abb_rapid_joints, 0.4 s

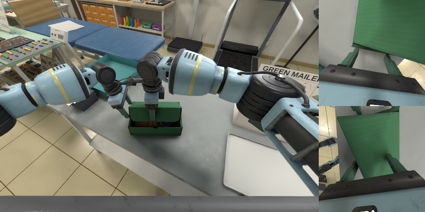R joints 105 5 -87 73 83 -90 -20, 522 27 131, 0 0 -100, 100 -2 0, 83. L joints 100 34 -88 82 92 -72 -45, 564 150 83, 0 -26 -96, -100 1 -1, 74. Torso joints 445. Base. Head 0 49. Camera 169 0 555, 66 0 -75, 0 -100 0
T_ROB_R: MoveAbsJ [105.4,4.6,-87.4,73.4,83.1,-89.7,-20.0], vmax, fine, tool0;
T_ROB_R: g_MoveTo 82.8;
T_ROB_L: MoveAbsJ [100.4,33.8,-88.3,81.7,91.6,-72.4,-44.8], vmax, fine, tool0;
T_ROB_L: g_MoveTo 74.4;
Set_torso [444.5];
Set_base [0.0,0.0,0.0];
Set_head [0.1,48.8];

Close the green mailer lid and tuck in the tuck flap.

T_ROB_R: MoveAbsJ [103.7,4.3,-88.3,72.4,81.6,-88.2,-20.2], vmax, fine, tool0;
T_ROB_R: g_MoveTo 88.5;
T_ROB_L: MoveAbsJ [100.4,33.8,-88.4,81.6,91.3,-72.3,-44.8], vmax, fine, tool0;
T_ROB_L: g_MoveTo 74.7;
Set_base [0.0,0.1,0.0];
Set_head [0.0,48.8];
